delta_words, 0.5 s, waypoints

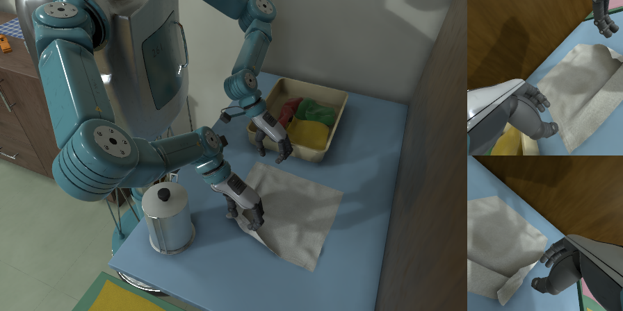R 23 712 518, 1 100 -1, 83 -2 -55, 35, tips 15 22 125, 21 72 126, 4 72 125. L 105 715 735, 1 100 -2, -88 2 48, 34, tips 15 -22 124, 21 -72 125, 4 -72 125. Base. Camera 1582, 0 70 72, 100 0 0

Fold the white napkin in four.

R right 55 down 12 near 31 ccw 6 open 2t500500500i500500500m500501500 L right 73 down 10 near 42 tipaway 1 ccw 2 open 1t500500500i500500500m500500500 B500500500
